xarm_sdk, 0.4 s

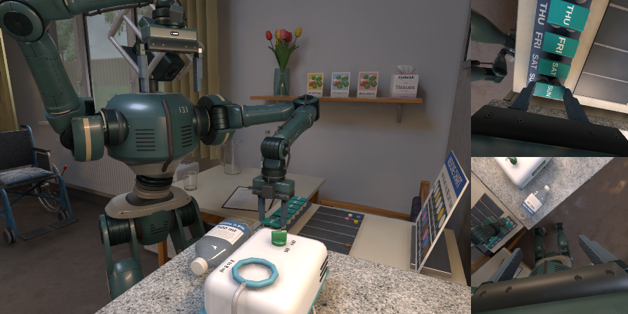R 347 -63 1284, 0 0 -100, 0 -100 0, 110. L 375 213 911, 1 -1 -100, 90 44 0, 55. Base. Camera 999 -333 1287, -81 54 -23, 56 83 0
right.set_servo_cartesian([346.5, -63.4, 1284.4, -179.9, 0.0, 0.0])
right.set_gripper_position(850)
left.set_servo_cartesian([374.6, 212.5, 910.6, 179.7, 0.5, 116.0])
left.set_gripper_position(425)
base.move(0.0, 0.0, 0.0)

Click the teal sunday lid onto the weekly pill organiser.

right.set_servo_cartesian([346.7, -63.5, 1284.3, -179.9, 0.0, 0.0])
left.set_servo_cartesian([374.3, 212.4, 896.3, 179.8, 0.0, 116.0])
left.set_gripper_position(340)
base.move(0.1, 0.0, 0.0)
